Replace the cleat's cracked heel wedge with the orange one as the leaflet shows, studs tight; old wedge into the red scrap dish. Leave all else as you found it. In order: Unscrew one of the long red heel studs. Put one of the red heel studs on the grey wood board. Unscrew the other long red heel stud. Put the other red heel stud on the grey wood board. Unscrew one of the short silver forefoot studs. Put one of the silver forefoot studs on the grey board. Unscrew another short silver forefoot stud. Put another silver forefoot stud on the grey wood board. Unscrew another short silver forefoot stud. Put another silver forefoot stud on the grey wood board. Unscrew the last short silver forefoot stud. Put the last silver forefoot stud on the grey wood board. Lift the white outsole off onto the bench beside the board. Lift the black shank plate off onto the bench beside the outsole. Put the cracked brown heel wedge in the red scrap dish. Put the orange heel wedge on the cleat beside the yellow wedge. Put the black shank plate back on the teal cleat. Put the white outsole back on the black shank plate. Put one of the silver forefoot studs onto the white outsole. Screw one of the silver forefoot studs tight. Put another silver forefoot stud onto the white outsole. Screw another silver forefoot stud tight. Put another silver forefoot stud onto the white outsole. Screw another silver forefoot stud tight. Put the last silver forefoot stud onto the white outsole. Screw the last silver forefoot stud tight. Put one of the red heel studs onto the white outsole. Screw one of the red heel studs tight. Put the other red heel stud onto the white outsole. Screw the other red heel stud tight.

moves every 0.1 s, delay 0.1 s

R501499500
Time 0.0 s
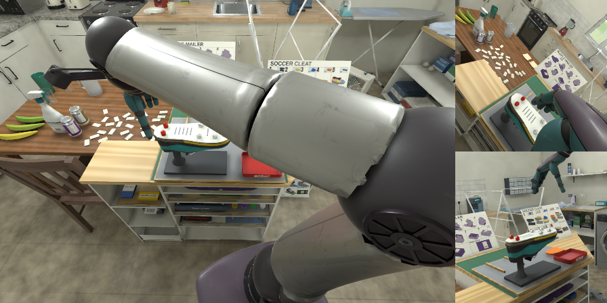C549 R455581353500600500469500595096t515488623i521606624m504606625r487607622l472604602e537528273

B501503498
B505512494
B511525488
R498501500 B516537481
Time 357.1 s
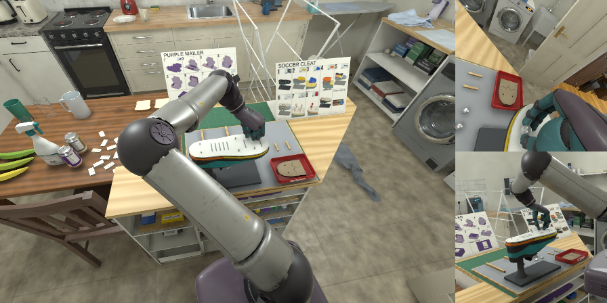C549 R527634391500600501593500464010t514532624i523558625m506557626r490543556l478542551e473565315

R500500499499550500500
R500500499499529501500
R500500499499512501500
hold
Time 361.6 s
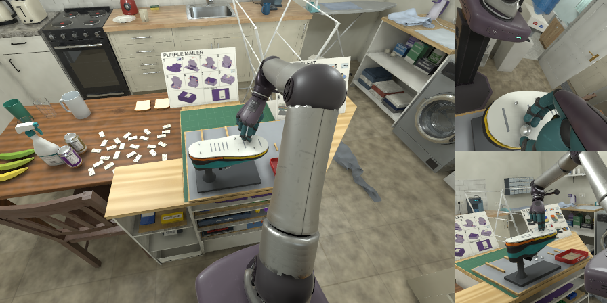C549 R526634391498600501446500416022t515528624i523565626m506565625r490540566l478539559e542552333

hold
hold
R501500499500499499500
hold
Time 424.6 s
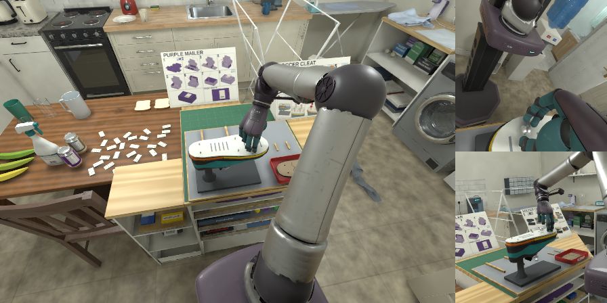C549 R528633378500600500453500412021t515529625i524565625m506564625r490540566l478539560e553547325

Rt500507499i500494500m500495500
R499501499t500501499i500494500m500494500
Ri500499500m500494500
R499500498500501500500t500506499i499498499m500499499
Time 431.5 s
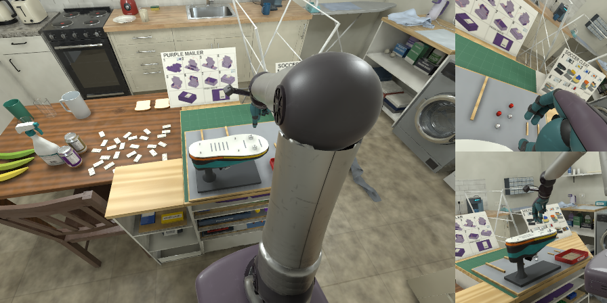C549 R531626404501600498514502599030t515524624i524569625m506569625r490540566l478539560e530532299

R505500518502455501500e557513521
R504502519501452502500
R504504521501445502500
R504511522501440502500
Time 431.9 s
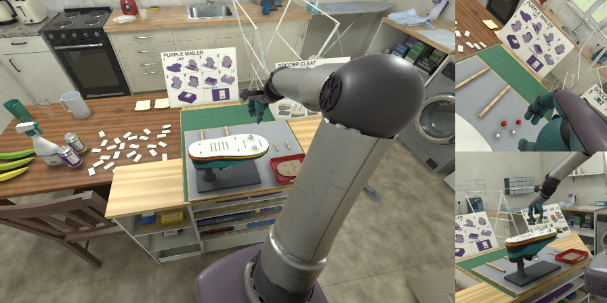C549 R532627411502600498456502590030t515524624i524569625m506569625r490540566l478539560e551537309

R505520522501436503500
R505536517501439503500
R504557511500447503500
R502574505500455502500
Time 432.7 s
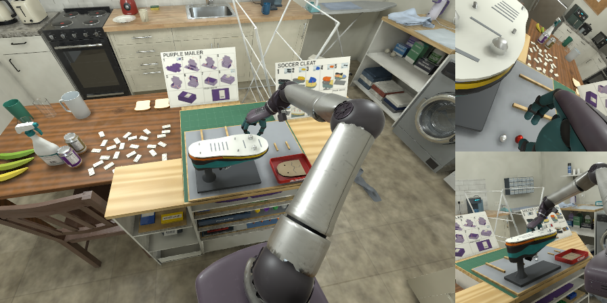C549 R533661418500600500400500505030t515524624i524569625m506569625r490540566l478539560e573573338

R499547498500487500500
R499531499501494500500
hold
hold
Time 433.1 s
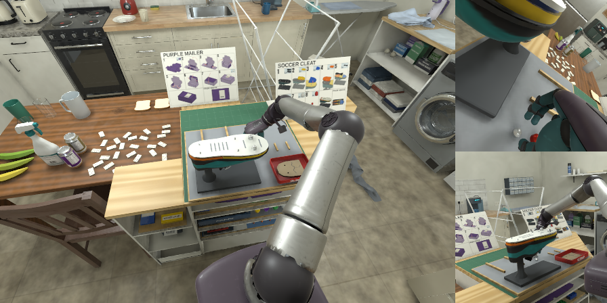C549 R533676417500600500401500490030t515524624i524569625m506569625r490540566l478539560e573586345

R500501499
R500500499500500500500
hold
hold
R499507497m500499500
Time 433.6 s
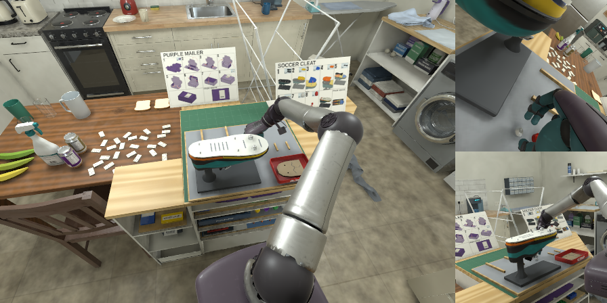C549 R533677418500600500401500490030t515524624i524569625m506569625r490540566l478539560e573587346

R499515497t501505499i500498500m500497499l500500499
R499520497t501500500i500501500m500499500l501500500
R500519498t500506499i500498500m500497499l501500499
R500512498t500498500i500499500m500501500l500500501
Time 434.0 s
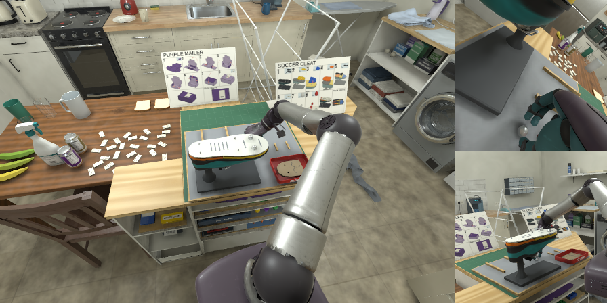C549 R533682417500600500401500490027t516527624i524569625m506567625r490540566l479539559e573589347

Ri500499500
Rt500497501
R500500499
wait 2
Rt500505500i500496500m500496500
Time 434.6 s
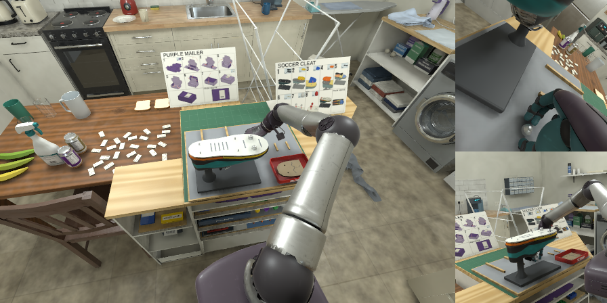C549 R533685417500600500401500490028t515525624i524568625m506568625r490540566l478539560e573591347

Rt500506500
Ri500496500m500496500
Rt500505500i500496500m500496500
Rt500505499i500496500m500496500
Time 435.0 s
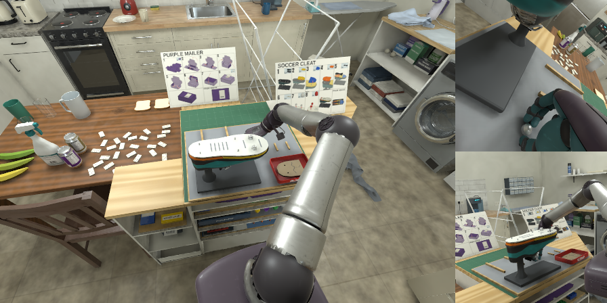C549 R533684417500600500401500490019t515530625i524564625m506564625r490540566l478539560e573591347

Rt500505499i500496500m500496500
Rt500505500i500495500m500495500
Rt500499500i500495500m500501500
Rt500503499i500499499m500499499l501500499
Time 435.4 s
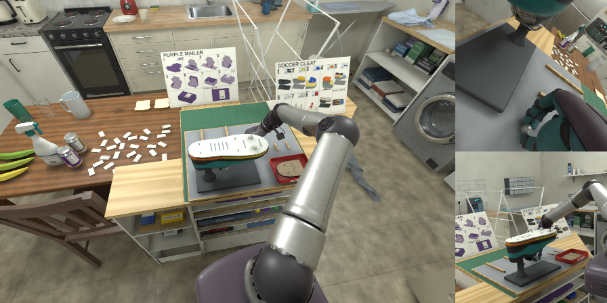C549 R533684417500600500401500490012t515533625i524560626m506560626r490540566l478539560e573591347

Rt500508497i499498498m500497498r500501498l501501498
Ri499499499r500500497l501500497
Rr500500497l501500497
Ri499497499r500500497l501500497
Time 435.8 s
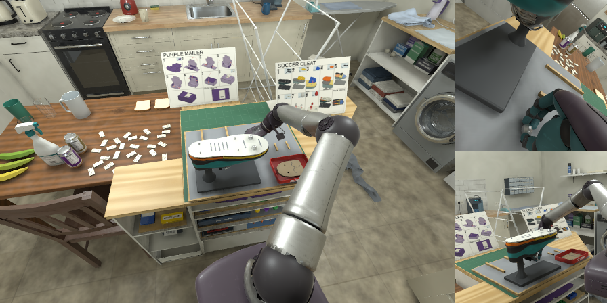C549 R533685417500600500401500490011t515534624i524560625m507561625r490540564l479539558e573591347

Rr500500497
Rt501507498m499496499r500500497l500500498
Rr500500497l500500498
Rl500500498
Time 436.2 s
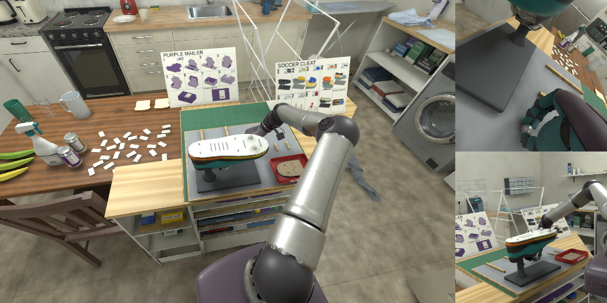C549 R533685417500600500401500490011t515534624i523560625m506560625r490540560l479539555e573591347

Rr500501497l500501498
Rl500501498
hold
R499496499
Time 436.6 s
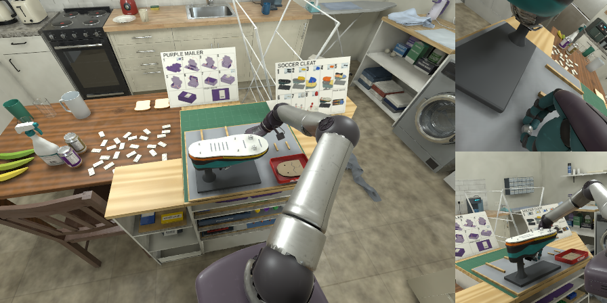C549 R533685417500600500401500490011t516534624i523560625m506560625r490541557l479540552e573591347

R499488499t500507498r499501499l500501499
R499476498
R499461498500498500500
R499446496500497500500r500502499
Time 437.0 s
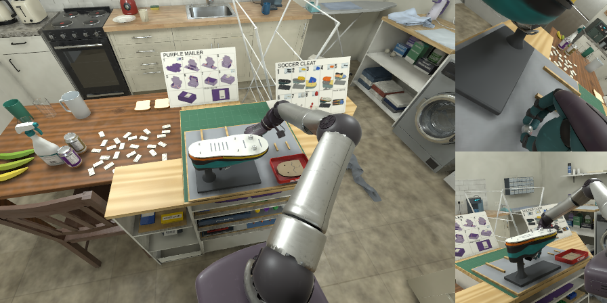C549 R533680417500600500401500490011t515534624i523560625m506560625r490541556l478541551e573589347

R497430496500494500500
R496420495500493500500
R496414494500492500500t500508498i500496499m500495498
R494413492499490500500t500509497
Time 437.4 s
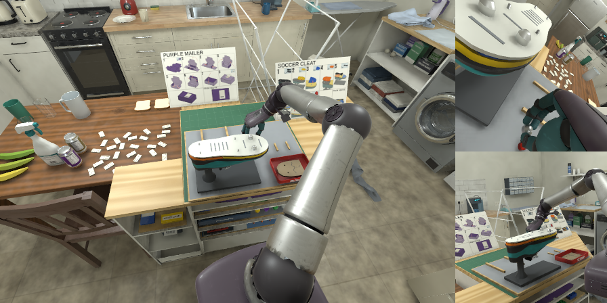C549 R532658416500600501401500483011t515534624i523560625m506560625r490543556l478541551e572578343

R491414488499486500500t500510497
R483425477499475500500i499496499
R471444461500461500500m500494498
R462466449500450500500
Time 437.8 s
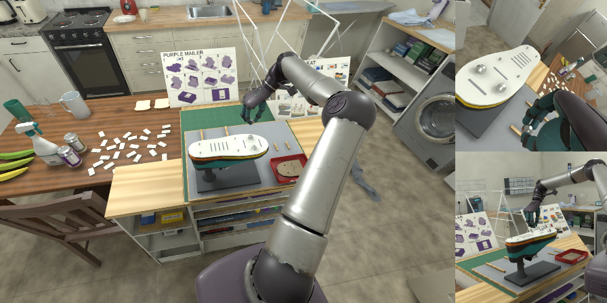C549 R528632412500600500406500465010t515534624i524559625m506560625r490543556l478541551e567568339

R457483444499445500500
R461496448499448499500
R469506458499455500500e484498506
R479513471499465500500
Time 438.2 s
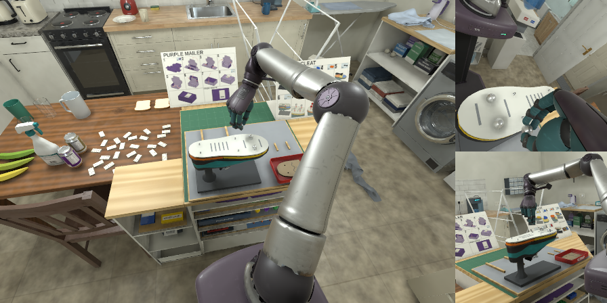C549 R516626395500600501441501419010t515534624i523559625m506560625r490543556l478541551e560562338

R489516484499476500500
R496514492499485500500
R499509497
hold
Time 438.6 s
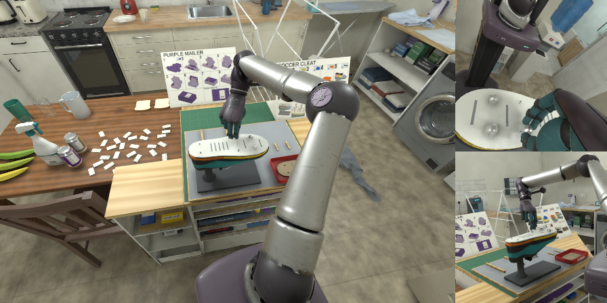C549 R512631390500600500465500406010t515534624i523559625m506560625r490543556l478541551e558563340

hold
hold
R500502500
R500504501
R499504501
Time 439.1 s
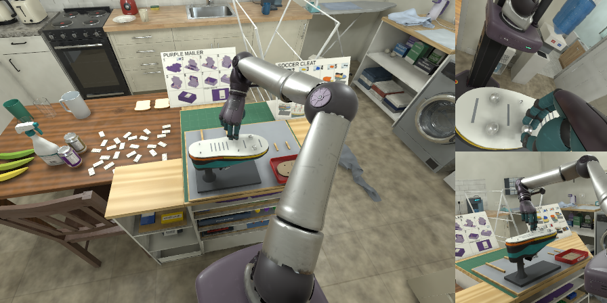C549 R512631390500600500466500406010t515534624i523559625m506560625r490543556l478541551e557564341

R499503501
hold
R500501498
hold
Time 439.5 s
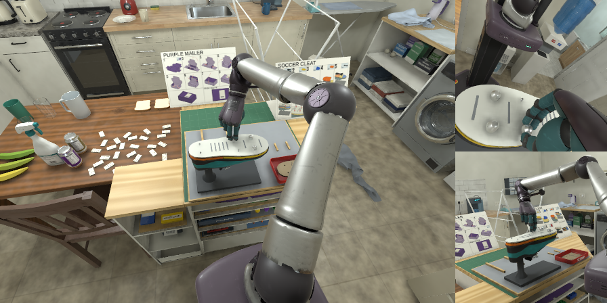C549 R512633390500600500466500406010t515534624i524559625m506560625r490543556l478541551e557565341

R501500497
R502500498
hold
R501500500
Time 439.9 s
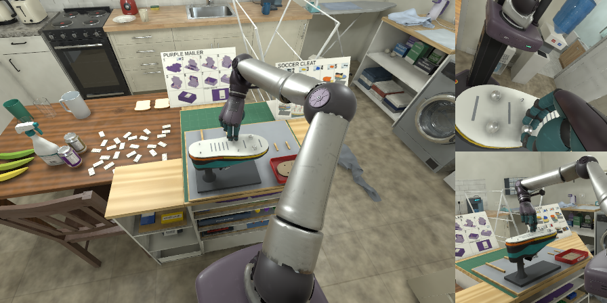C549 R512633390500600500466500406010t515534624i523559625m506560625r490543556l478541551e557565341

hold
hold
hold
R500499499t500509498m500493497
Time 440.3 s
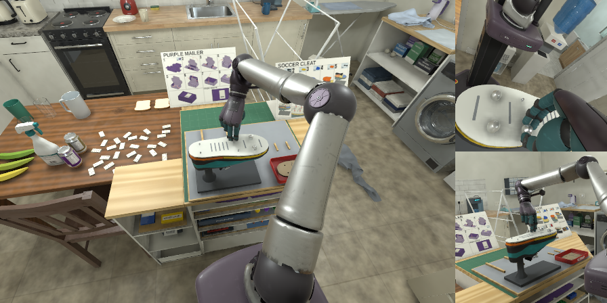C549 R512633390500600500466500406010t515534624i524559625m506560625r490543556l478541551e557565341

hold
hold
hold
R500500499
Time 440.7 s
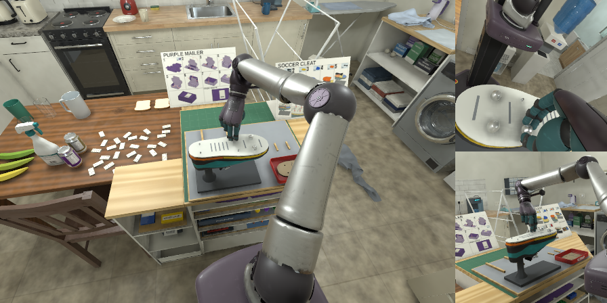C549 R512633390500600500466500406010t515534624i523559625m506560625r490543556l478541551e557565341

hold
R500501499
R500501499501501500500
R500501499501505500500
R500501499500514500500
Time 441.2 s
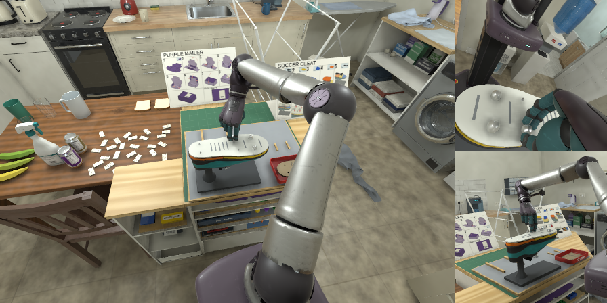C549 R512633390500600500466500406010t515534624i524559625m506560625r490543556l478541551e557565341

R500500498500531500500
R501500498500549500500
R501500498500562500500
R501499498500568501500
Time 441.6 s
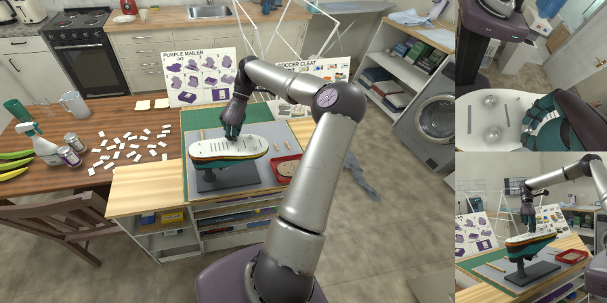C549 R512634390501600500441500419010t515534624i524559625m506560625r490543556l478541551e561562337

R500499498500570501500
R500499497500571501500
R499500497501571500500
R499500497501571500500
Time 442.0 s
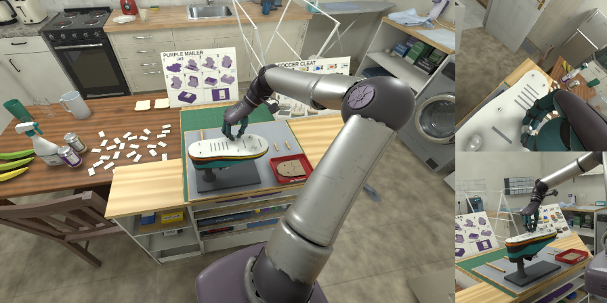C549 R512634390500600500402500482010t515534624i524559625m506559625r490543556l478541551e565550321

R499500498501571500500
R499500498501570500500
R500500498501561500500
R500500498501551500500
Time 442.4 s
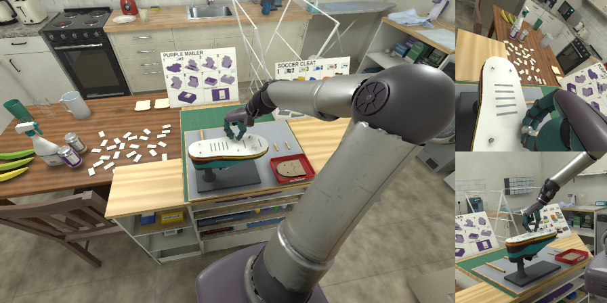C549 R511634390501600499418501558010t514534624i523558625m506559625r490543556l478541551e555537304

R500500498501543500500
R499500498501539500500
R499500498501535500500
R499500498501533500500t502510497m500494497
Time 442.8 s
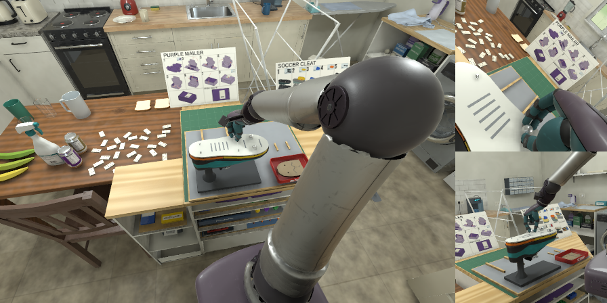C549 R512634390500600499460501592010t514534624i523558625m506560625r490543556l478541551e540531296

R499500498500531500500
R499499498500531500500
R499500498500533500500
R499500498500536499500
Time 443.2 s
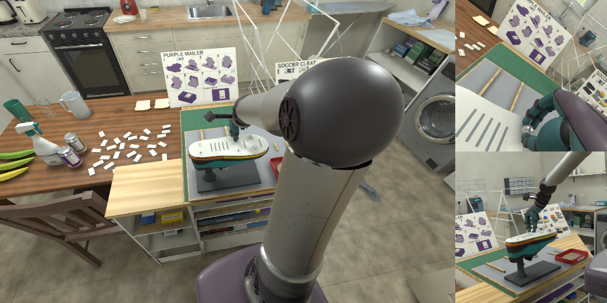C549 R511634390499600499495501600010t514534624i523559625m506560625r490543556l478541551e529530292

R499499499501539498500
R499499500501544498500
R499499500501553498500
R499499500500562499500t503508498m500492497
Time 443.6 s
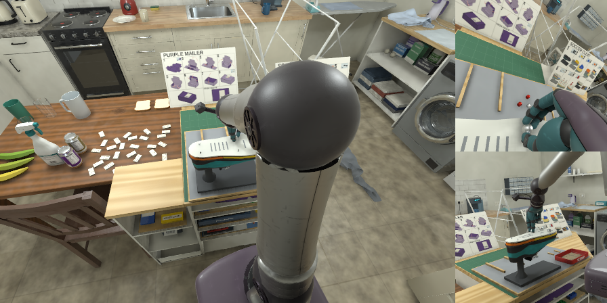C549 R511634390499600499537501593010t514535624i524559625m506561625r490543556l478541551e520531293

R499499500500568499500
R499499500500570499500e459524540
R499499500500570498500
R499500500499570499500t503510497m499493497
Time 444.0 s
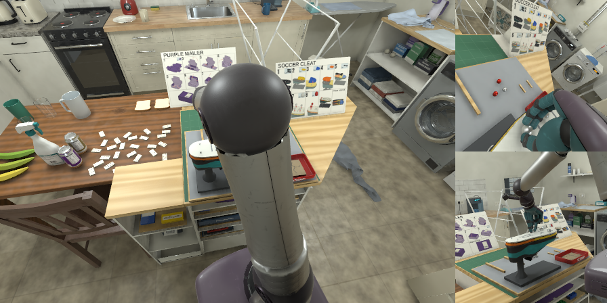C549 R511634390499600500589501545011t515534624i524559625m507560625r490543556l478541551e508536302

R500500500499571499500
R500499500499571500500
R500499500499571500500
R500499500499562500500
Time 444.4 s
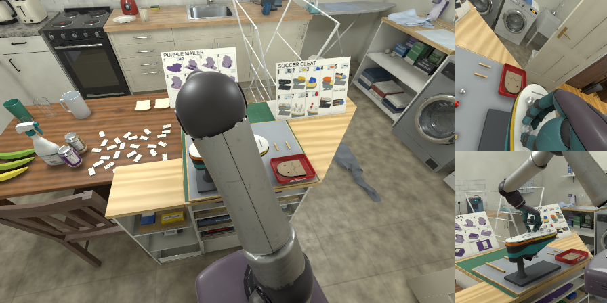C549 R512634391500600501595501468010t515535624i524559625m506560625r490543556l478541551e498546316

R500499500499541500500
R500499499499521500500
R500499499
hold
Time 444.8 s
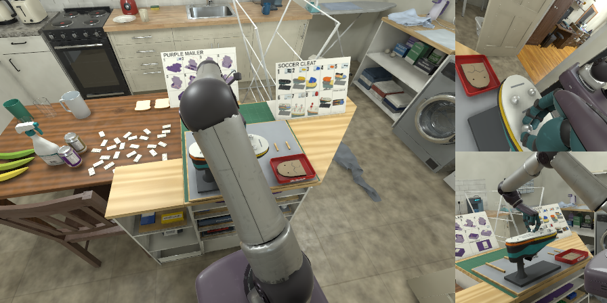C549 R512634391501600501565500424010t516535624i524560625m506560625r490543556l478541551e497554326

Rt501508497i499495498
Rt500507498i499495499m500494498
Rt500503499i500498499m500497499
R501498498t500499500i500501500m500501500
R501498497500495501500t500497500i500503500m500503500
R501498497500489500500t500496500i500504500m500504500
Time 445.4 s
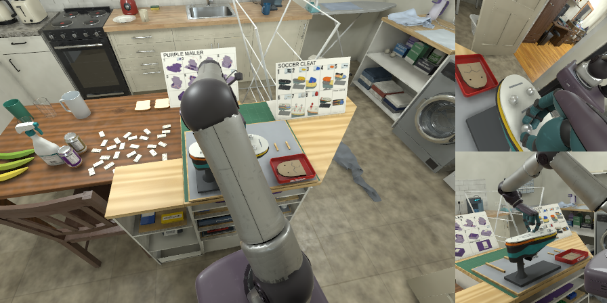C549 R511634390500600500563500423013t516534624i524561625m506561625r490543556l478541551e497554326

R501499498500472500500
R501499499500454500500m500501500
R501499499500440500500t500499500r500499504l500500502e508471463
R501499499500433500500t500499500l500499503
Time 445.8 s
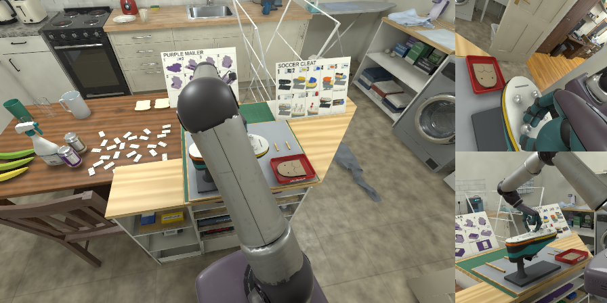C549 R512634390500600500581500441019t516531624i524564625m506565625r490543556l478541551e497551322

R501499499500430499500t499499500r500498507l501498506
R501499499500429499500t499499500
R500499499500428499500m500501500r500500504l500500503
R500499499500428500500r500500502l500500502
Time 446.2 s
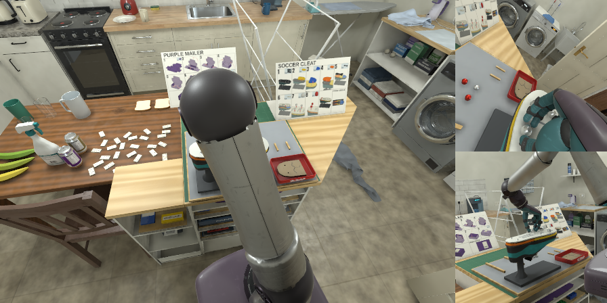C549 R512633390500600500598500522020t515530624i524565625m506564625r490541563l479539557e506538305

R500499498500429500500r500500502l500500502
R500499498501430500500
R501499498501438500500
R501499498501449500500r500499501
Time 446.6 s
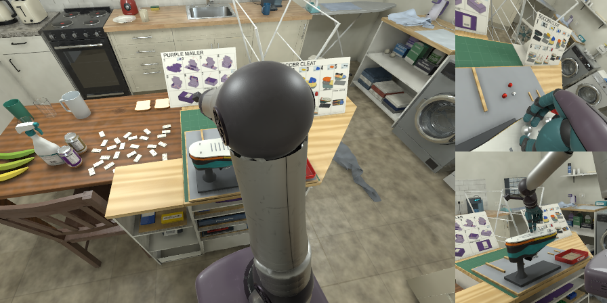C549 R511634390500600499561501580021t515529624i524565625m506565625r490541565l478539559e516532296

R501499499501458501500
R501499499501462501500
R502499500501465501500
R503498500501466500500
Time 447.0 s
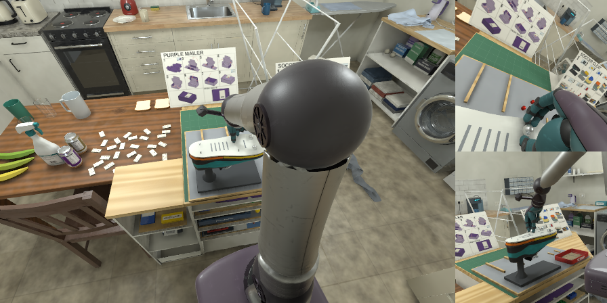C549 R511634390500600498511502599021t515529624i524565625m506565625r490540566l478539559e525530292

R503498500501467500500
R502498500501467501500
R501499500501464501500
R501499500501459501500
